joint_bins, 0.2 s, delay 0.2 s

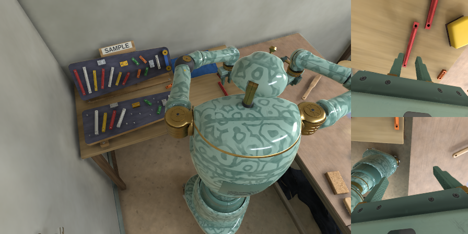R joints 97 73 -86 127 127 -111 57, 389 -311 175, 1 1 -100, 56 -83 0, 110. L joints 99 0 -106 67 123 -90 113, 523 -34 89, -1 -1 -100, 35 -94 0, 30. Torso joints 297. Base. Camera -383 218 1120, 54 4 -84, 0 -100 -5

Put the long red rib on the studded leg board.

128 128 128 128 128 128 127 255 126 126 128 125 128 128 127 70 128 128 128 128
